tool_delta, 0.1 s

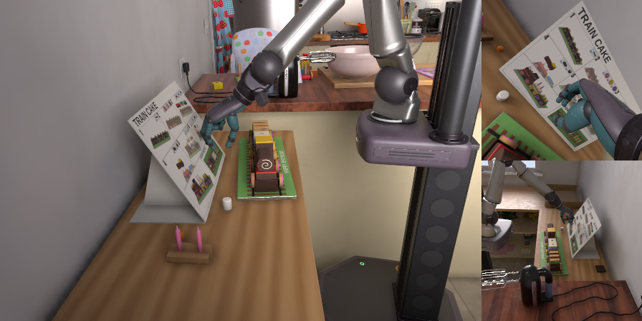R -69 353 920, -8 98 18, -99 -6 -14, 26, tips 15 26 124, 24 67 126, 6 67 126, -10 40 66, -21 39 60. Base. Camera 494, -2 40 92, 100 4 0

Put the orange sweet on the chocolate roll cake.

R570517497501504497501t500499500i500500500m500500500r500500500l500500500 B500500500
